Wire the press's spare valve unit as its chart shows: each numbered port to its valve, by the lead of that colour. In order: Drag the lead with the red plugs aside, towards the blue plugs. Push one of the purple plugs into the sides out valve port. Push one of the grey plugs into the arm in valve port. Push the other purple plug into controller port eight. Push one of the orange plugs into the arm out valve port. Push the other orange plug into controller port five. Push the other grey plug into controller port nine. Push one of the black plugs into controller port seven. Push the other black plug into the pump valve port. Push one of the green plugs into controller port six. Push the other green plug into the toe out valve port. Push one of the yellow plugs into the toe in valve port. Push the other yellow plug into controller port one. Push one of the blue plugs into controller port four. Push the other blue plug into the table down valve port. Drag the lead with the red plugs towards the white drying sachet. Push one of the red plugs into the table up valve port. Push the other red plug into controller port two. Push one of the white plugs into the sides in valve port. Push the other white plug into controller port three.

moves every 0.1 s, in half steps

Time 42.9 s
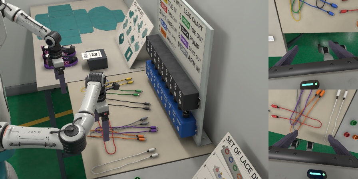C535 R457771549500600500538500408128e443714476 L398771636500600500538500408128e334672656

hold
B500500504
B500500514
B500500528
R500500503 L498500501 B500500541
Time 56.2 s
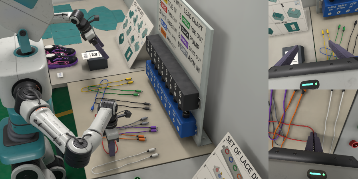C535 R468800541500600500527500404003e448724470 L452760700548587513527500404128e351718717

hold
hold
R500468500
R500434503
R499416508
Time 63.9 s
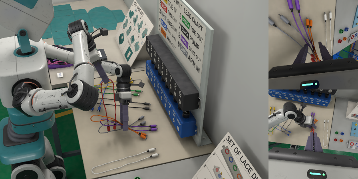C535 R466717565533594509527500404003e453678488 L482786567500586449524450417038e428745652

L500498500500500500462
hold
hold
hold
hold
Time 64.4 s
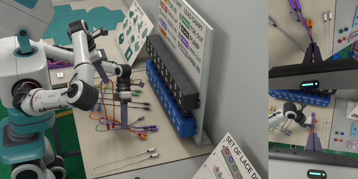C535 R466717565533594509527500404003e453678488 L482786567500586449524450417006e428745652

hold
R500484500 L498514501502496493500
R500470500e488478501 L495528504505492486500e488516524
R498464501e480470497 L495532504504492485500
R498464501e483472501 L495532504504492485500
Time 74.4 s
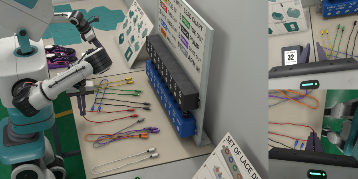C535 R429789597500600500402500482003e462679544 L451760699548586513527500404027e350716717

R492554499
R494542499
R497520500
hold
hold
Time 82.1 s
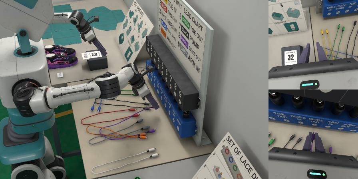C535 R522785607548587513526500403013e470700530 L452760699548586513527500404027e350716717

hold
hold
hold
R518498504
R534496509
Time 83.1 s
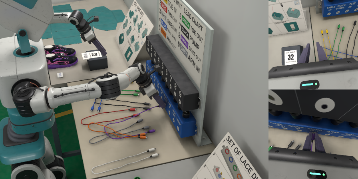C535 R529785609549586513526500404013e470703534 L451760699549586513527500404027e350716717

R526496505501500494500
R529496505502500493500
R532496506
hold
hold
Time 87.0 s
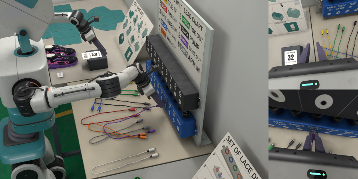C535 R526784608549586514526500404013e471700532 L452760699548586513527500404027e350716717

hold
hold
hold
R506502501502500499500
R515506504
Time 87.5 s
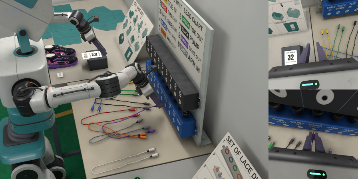C535 R525784608549586513526500404013e470700532 L451760699548586513527500404027e350716717

R521506504500500497500
R519502505
R519500505500500497500
R524500505501500494500
R528500507502500493500
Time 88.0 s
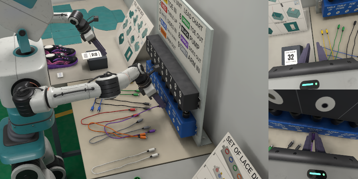C535 R529785609549586513526500404013e470702534 L451760699549586513527500404027e350716717

R533500507
R536500508
R538500507
hold
hold
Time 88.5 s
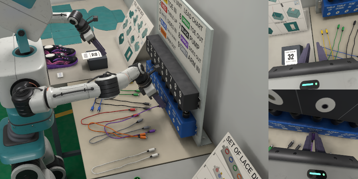C535 R529785609549586513526500403013e470703535 L451760698549586513527500404027e350716717

R536500508504500489500
hold
R536500508504500489500
hold
hold
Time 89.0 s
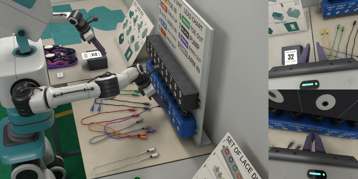C535 R529785609551585513526500403013e470702534 L451760698549586513527500404027e350716717

R521500504502500496500
R507500500502500499500
R493500498500500500500
R484500495501500502500
R484500495
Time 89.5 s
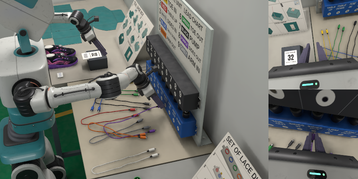C535 R527785608550585514526500403013e471701533 L452760699548586513527500404027e350716717

R493500498
R497500500498500501500
hold
hold
R494494499
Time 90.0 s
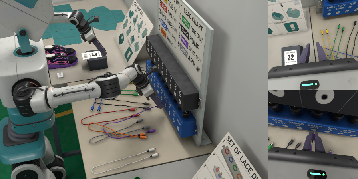C535 R527785608550586513526500403013e471701532 L451760699549586513527500404027e350716717

R489490498
hold
R500498500
R510500503
R516500505
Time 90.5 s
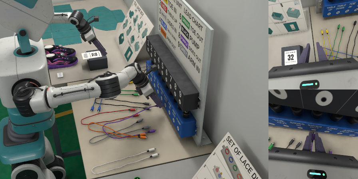C535 R527783608550586513526500403013e470700532 L451760699548586513527500404027e350716717

R521500504500500497500
R521500504502500496500
R519500505502498496500
R522500506
R525500506502500496500
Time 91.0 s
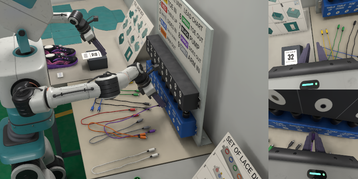C535 R529784609550586514527500404013e470702533 L451760698549586513527500404027e350716717

R528500507
R528500507502500493500
hold
hold
R511500502502498496500
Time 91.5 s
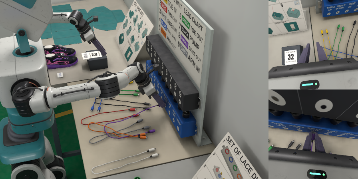C535 R529783609550586513526499403013e470702534 L451760699549586513527500404027e350716717

R499500498502498499500
R496500498
hold
R497500500
hold
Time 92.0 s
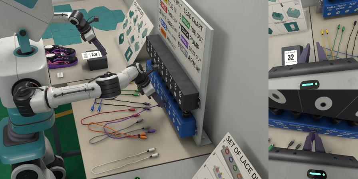C535 R528784609550585514527500404013e471701532 L451760699548586513527500404027e350716717

R497500500
R488500497
R478498494
R484498495
hold
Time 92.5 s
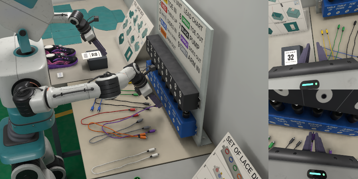C535 R525783608550585514527500404013e470700531 L451760699549586513527500404027e350716717

R500502500500502503500
hold
R500500500500500500500
R497502500
R485520496e500500500
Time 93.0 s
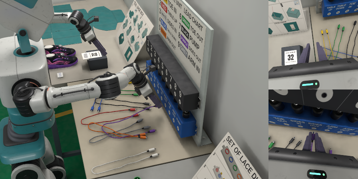C535 R524784608550586514526500404013e470700531 L451760699548586513527500404027e350716717

R471540492500500503500
R471548492
R481550495
R490548497
R496540498
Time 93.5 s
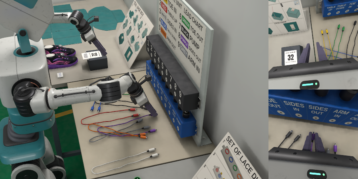C535 R519797606549586513526500404013e471705531 L451760699548586513527500404027e350716717

R499522498
R500506500500500500510
R500502500498500501508
hold
hold
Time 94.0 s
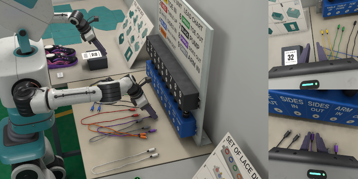C535 R519799606548587513526500403022e471706532 L451760699549586513527500404027e350716717

R500502503
hold
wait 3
R496502501
R490502500
R492502499
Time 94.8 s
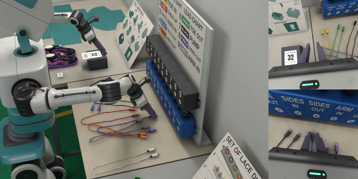C535 R518799606548587513526500403020e471706532 L452760699548586513527500404027e350716717

hold
hold
hold
R493502498500498500500
R490504497500496500500
hold
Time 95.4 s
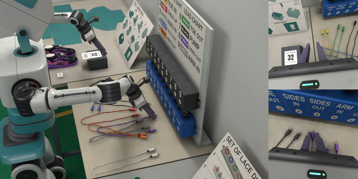C535 R517799606549586514527500404021e471706531 L451760699548586513527500404027e350716717

R495504496500498503479
R496504498
hold
hold
hold
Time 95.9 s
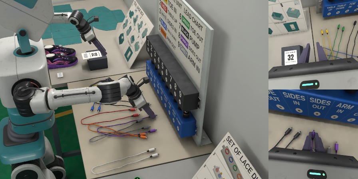C535 R516799605548587514528500404013e471706530 L451760699549586513527500404027e350716717

R497504500500500500500
hold
hold
R484482495
R470456493
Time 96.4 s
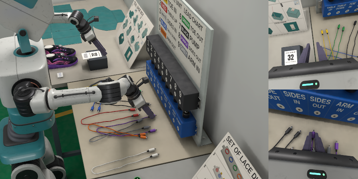C535 R516799605548586514528500404013e471705529 L451760699548586513527500404027e350716717

R471430492500502500500
R478426494
R515450504498502501500
R552480513500504500500
R561502517
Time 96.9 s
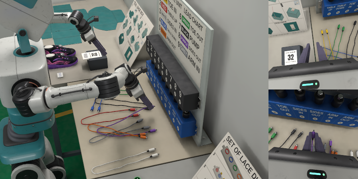C535 R514783604548587513527500404013e470697527 L451760699549586513527500404027e350716717

R548510514
R525506506
R507502502
hold
hold
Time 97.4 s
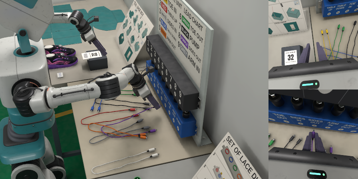C535 R522785607548586513526500404013e470700530 L451760699549586513527500404027e350716717

hold
hold
hold
R503500500
R511498502
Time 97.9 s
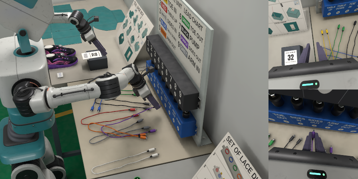C535 R522785607548586513526500403013e471700530 L451760699548586513527500404027e350716717

R519498505
R522498506
R522498506
R520500507500500497500
R519502505
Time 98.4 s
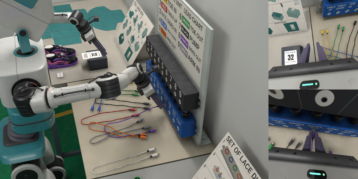C535 R527785608548587513526500403013e471702533 L451760699549586513527500404027e350716717

R524498505501500494500
R528498507502500493500
R528498507
R524498505
hold
